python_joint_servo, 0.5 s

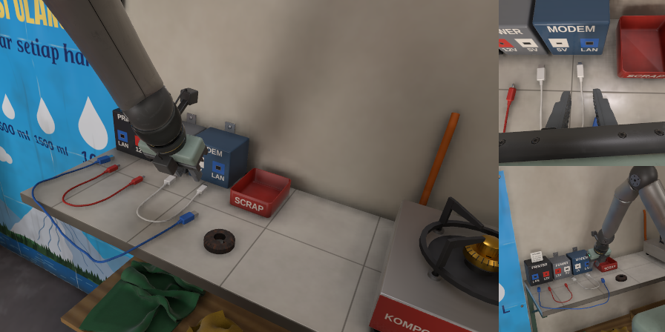R joints -36 22 -19 124 -44 1 58, 554 153 86, 57 6 -82, 11 -99 -1, 30. Torso joints 493. Camera 22 -224 464, 80 36 -48, 45 -89 8
arm.servo_j([-0.625, 0.391, -0.327, 2.160, -0.762, 0.022, 1.012])
arm.gripper.move(0.030)
torso.move(0.493)

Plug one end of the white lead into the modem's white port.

arm.servo_j([-0.586, 0.452, -0.297, 2.088, -0.752, 0.027, 1.000])
